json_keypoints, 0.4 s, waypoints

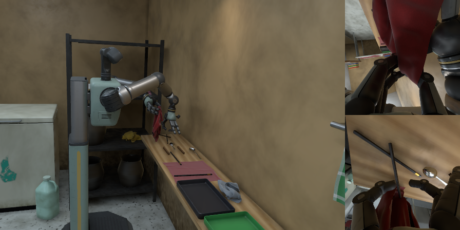R 512 112 74, -17 -7 -98, 47 -88 -2, 25, tips 0 -22 129, 23 102 130, 0 20 131, -23 101 131. L 427 94 230, 34 -83 -45, 94 26 24, 0, tips 0 4 144, 23 3 145, 0 -11 150, -23 1 145. Base. Camera -90 -1903 691, 29 93 -23, 96 -29 6
{"right": {"points": [532.6, 121.2, 192.2, 501.2, 132.2, 74.7, 522.5, 92.3, 74.0], "thumb": [0.0, -22.4, 128.7], "index": [23.0, 102.2, 129.5], "middle": [0.0, 20.4, 130.7], "ring": [-23.0, 101.0, 130.7]}, "left": {"points": [386.5, 192.9, 283.9, 436.7, 96.2, 232.8, 418.0, 91.0, 228.1], "thumb": [0.0, 3.7, 144.5], "index": [23.0, 3.1, 144.5], "middle": [0.0, -11.1, 149.7], "ring": [-23.0, 1.4, 144.7]}, "base": [0.0, 0.0, 0.000]}

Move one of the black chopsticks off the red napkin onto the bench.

{"right": {"points": [517.9, 139.1, 168.5, 490.3, 148.6, 50.0, 514.3, 111.2, 49.8], "thumb": [0.0, -22.0, 129.0], "index": [23.0, 102.5, 129.3], "middle": [0.0, 20.5, 130.6], "ring": [-23.0, 103.2, 128.5]}, "left": {"points": [386.3, 192.8, 284.5, 437.0, 96.3, 233.3, 418.3, 91.0, 228.6], "thumb": [0.0, -4.3, 140.1], "index": [23.0, 2.7, 144.5], "middle": [0.0, 2.6, 144.4], "ring": [-23.0, 1.0, 144.7]}}
